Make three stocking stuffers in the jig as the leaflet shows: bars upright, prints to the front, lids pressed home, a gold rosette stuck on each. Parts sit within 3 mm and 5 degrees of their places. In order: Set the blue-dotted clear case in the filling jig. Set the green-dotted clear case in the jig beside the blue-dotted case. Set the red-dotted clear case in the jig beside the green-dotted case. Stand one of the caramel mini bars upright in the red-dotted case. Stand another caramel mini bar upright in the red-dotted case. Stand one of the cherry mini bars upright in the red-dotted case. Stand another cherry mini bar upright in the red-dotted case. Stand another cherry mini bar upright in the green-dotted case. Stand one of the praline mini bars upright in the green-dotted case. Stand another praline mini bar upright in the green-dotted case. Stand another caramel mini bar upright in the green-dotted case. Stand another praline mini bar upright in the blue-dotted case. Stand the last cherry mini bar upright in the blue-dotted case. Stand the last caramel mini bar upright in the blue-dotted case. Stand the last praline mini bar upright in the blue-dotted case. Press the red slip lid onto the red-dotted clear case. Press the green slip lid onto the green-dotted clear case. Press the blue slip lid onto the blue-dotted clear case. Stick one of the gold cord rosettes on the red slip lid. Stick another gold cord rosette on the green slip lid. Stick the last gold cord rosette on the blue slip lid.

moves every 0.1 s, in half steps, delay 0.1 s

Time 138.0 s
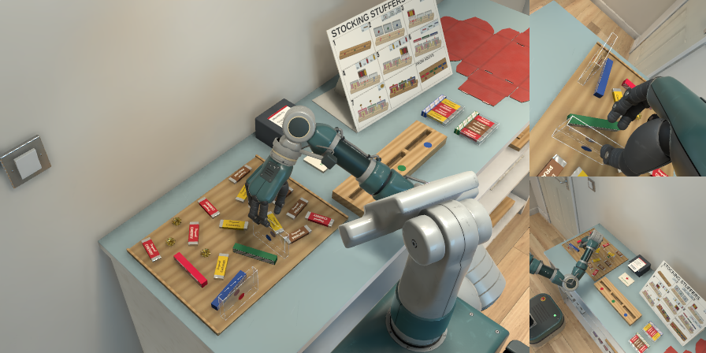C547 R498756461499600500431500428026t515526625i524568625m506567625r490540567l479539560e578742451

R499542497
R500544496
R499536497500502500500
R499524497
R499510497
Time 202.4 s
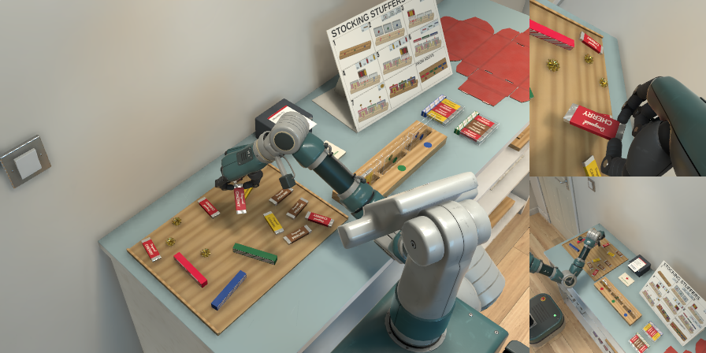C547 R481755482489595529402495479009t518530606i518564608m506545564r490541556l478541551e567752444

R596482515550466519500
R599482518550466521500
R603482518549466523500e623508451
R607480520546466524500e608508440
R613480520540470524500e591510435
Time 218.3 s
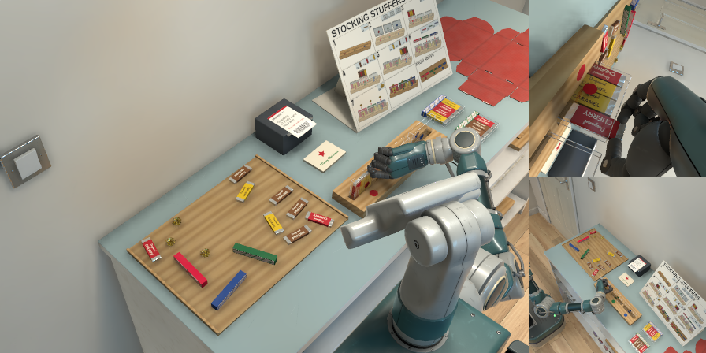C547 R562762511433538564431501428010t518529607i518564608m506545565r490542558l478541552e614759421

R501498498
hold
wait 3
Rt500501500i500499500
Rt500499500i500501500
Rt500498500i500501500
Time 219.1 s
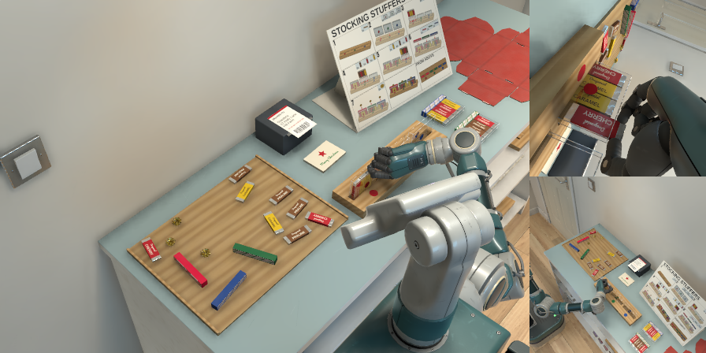C547 R562762511433538564431500428010t518529607i518564609m506545565r490542558l478541552e614759421

Rt500498500i500502500
Rt500497500i500502500
Rt499496500i499504500
Rt499498500m500499504r500500502l500500502
Ri499502499m500500506r500500504l500500503
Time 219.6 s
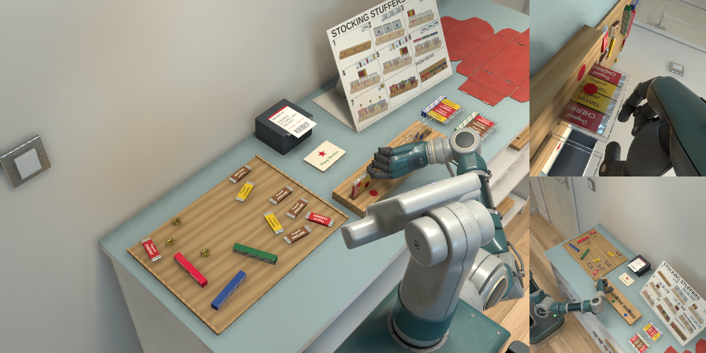C547 R562762511433538564431501428016t517525607i517568609m506545565r490542558l478541552e614759421

Rm500499507r500499503l500499503
R499496497m500500505r500499502
R495478496497504497500r500500502l500500502
R490460493492508492500m500500502r500500502l501500502
R466456488481514483500
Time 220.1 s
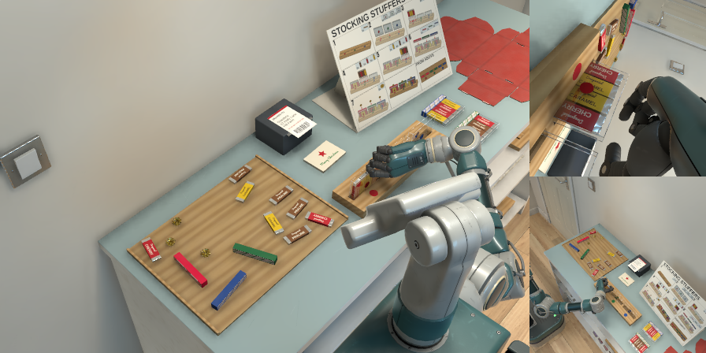C547 R562761511434539564430500428017t517525607i517569608m506544573r490541562l478540556e614759421

R440464483472520475500r500500502l500500502
R414474476464524467500l500500502
R403484474460524467500r500500502
R397492471455524468500r500499501l501499501
R396498473454526470500r500499501
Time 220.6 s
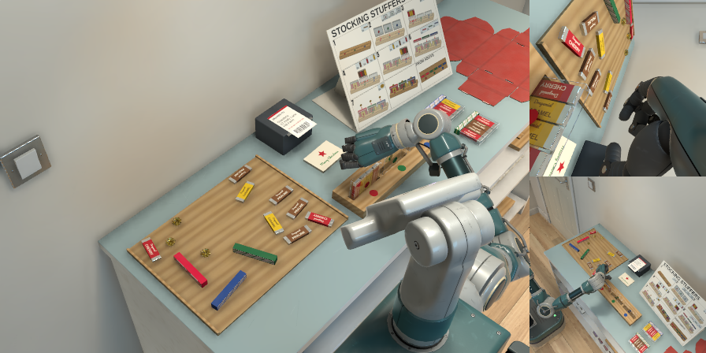C547 R544755506459570558418501442016t517525607i517569608m506544574r490541565l478540559e616753428

R397500471453528471500
R397504471454528476500
R393504470454528480500
R389504470455530483500
R385504468458534486500
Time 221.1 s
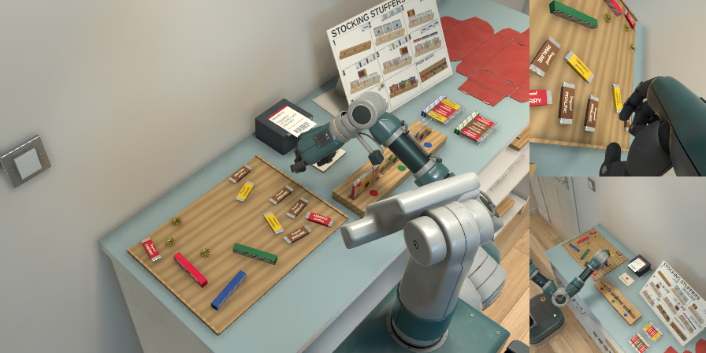C547 R519757498489595530407502463016t517525607i517569608m506544574r490540566l479539560e603742445

R385506468463536491500
R383508468469538496500
R382508467477542499500
R382510465485546500500
R386512466493550501500
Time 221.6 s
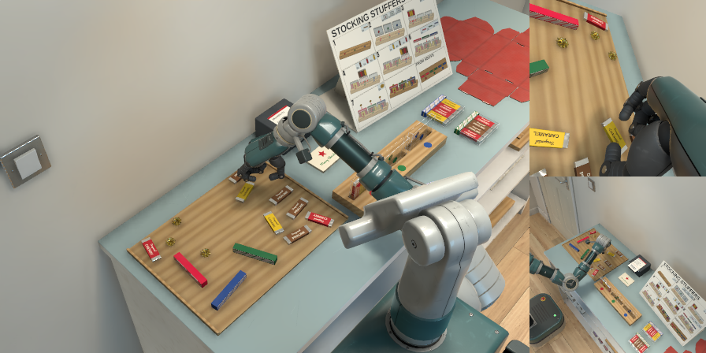C547 R490759490501600503400502495016t517525607i517569608m506544574r490540566l479539560e577744451

R392514467497556503500e421524475
R401514471498560504500e424524470
R418520474498564504500
R437526480501566503500
R454546485502560501500
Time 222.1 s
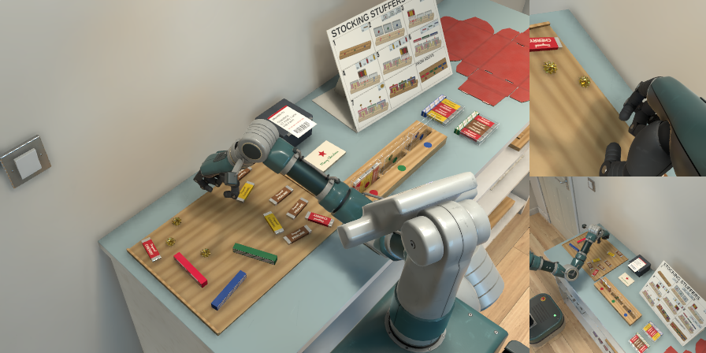C547 R465763482501600498410501544016t517525607i517569608m506544574r490540566l479539560e557748445

R468562488502550501500
R483568493502532501500
R495556496502516501500
R502534496503506499500
hold
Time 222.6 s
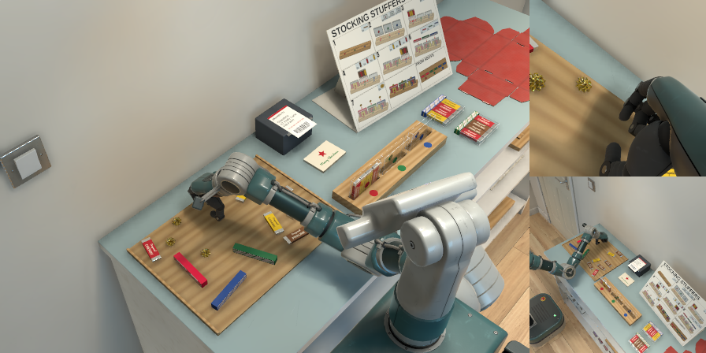C547 R459777481500600499428501569016t517525607i517569608m506544574r490540566l479539560e551755437

hold
hold
R501500498 B500501500
B500508500
B500521500
R498498495500500500500 B501536500
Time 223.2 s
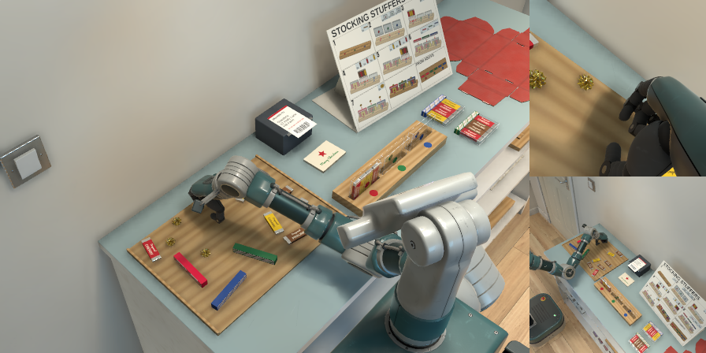C547 R459778481500600499428501570016t517525607i517569608m506544574r490540566l479539560e550755436

R495496491 B502550500
B502559500
B502564500
B502564499
B502559499
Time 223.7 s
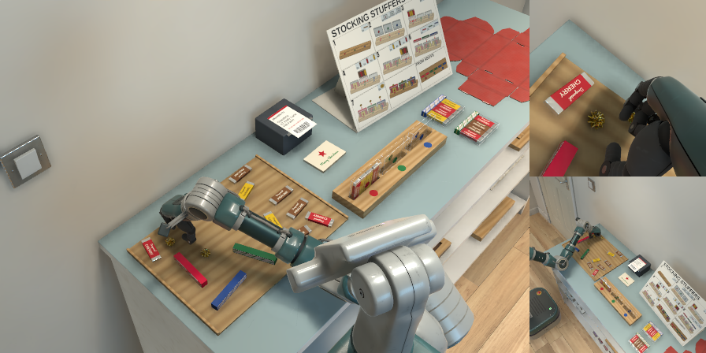C547 R441778463500600499428501569016t517525607i517569608m506544574r490540566l479539560e533755419

B501550499
B501537500
B501522500
hold
hold
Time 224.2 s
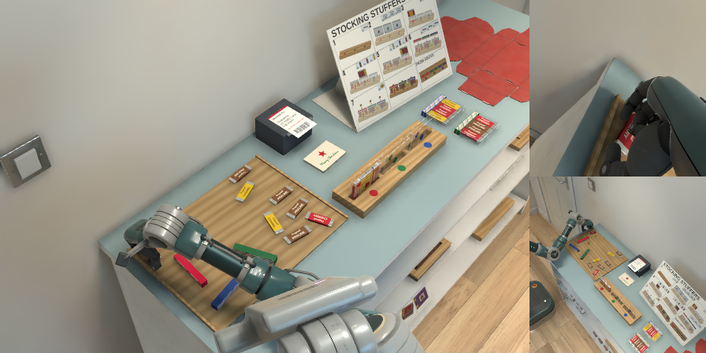C547 R425778446501600500428501570016t517525607i517569608m506544574r490540566l479539560e517755402

hold
hold
hold
hold
hold
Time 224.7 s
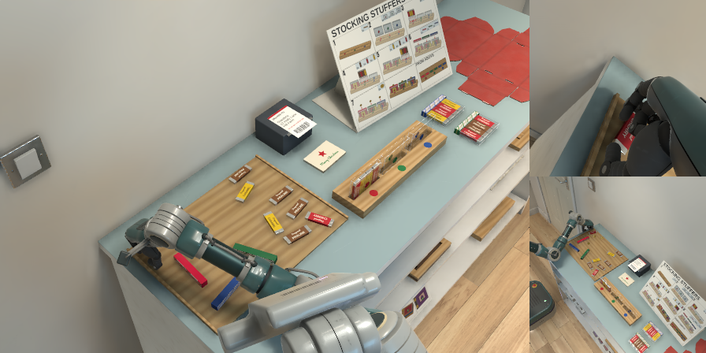C547 R426778447500600499428501570016t517525607i517569608m506544574r490540566l479539560e517755403

hold
hold
R509508499
R516518503
R514528502
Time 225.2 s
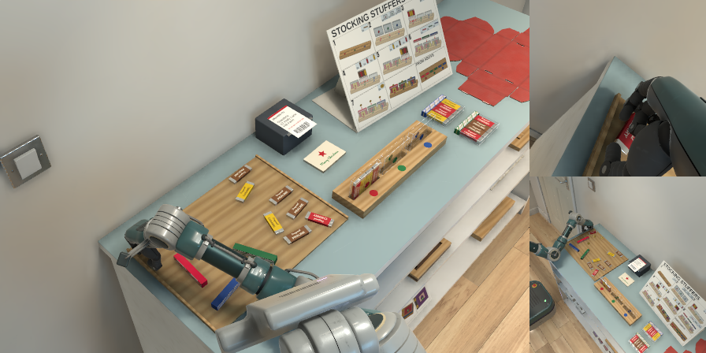C547 R427779447500600499428501570016t517525607i517569608m506544574r490540566l479539560e518756402

R506528501
R501526498
R501516498
R506508501
R516502504
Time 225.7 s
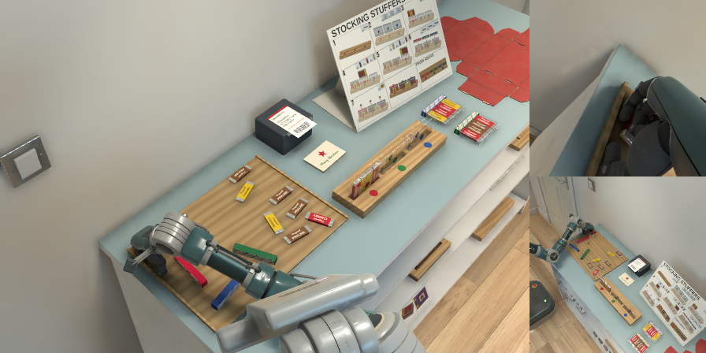C547 R428785448500600499428501570016t517525607i517569608m506544574r490540566l479539560e520758401

R524498510
R525496513
R518486510
R506476501502502501500
R501468498501512503500
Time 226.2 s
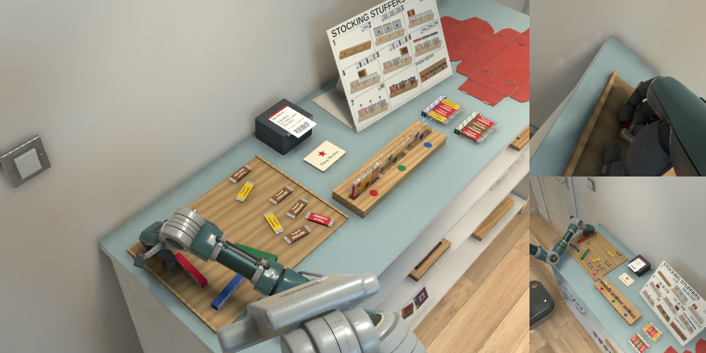C547 R433784451500600499428500570016t517525607i517569608m506544574r490540566l479539560e524758402

R501468498499524502500
R502474501497544503500
R504484502497560503500
R504492502498570506500
R504494502499572506500
